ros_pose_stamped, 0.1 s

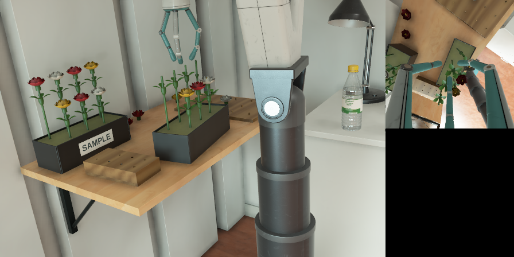R 382 -274 256, 1 -1 -100, -99 16 -1, 47, tips 0 -29 199, 26 15 200, -26 15 199. Base. Camera -235 845 498, 45 -82 -35, -89 -44 -10
pose: {position: {x: 0.3817, y: -0.2742, z: 0.2557}, orientation: {x: -0.647, y: 0.762, z: -0.005, w: 0.001}}
gripper: {position: 0.0465}
thumb: {thumb_x: 0.0000, thumb_y: -0.0293, thumb_z: 0.1992}
index: {index_x: 0.0262, index_y: 0.0146, index_z: 0.1999}
middle: {middle_x: -0.0259, middle_y: 0.0146, middle_z: 0.1994}
base: {forward: 0.0000, left: 0.0000, turn_left: 0.000}

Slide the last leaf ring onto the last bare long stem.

pose: {position: {x: 0.3956, y: -0.3357, z: 0.2585}, orientation: {x: -0.557, y: 0.831, z: -0.014, w: 0.001}}
thumb: {thumb_x: 0.0000, thumb_y: -0.0294, thumb_z: 0.1992}
index: {index_x: 0.0256, index_y: 0.0146, index_z: 0.1992}
middle: {middle_x: -0.0261, middle_y: 0.0153, middle_z: 0.1995}
base: {forward: 0.0001, left: 0.0000, turn_left: 0.000}
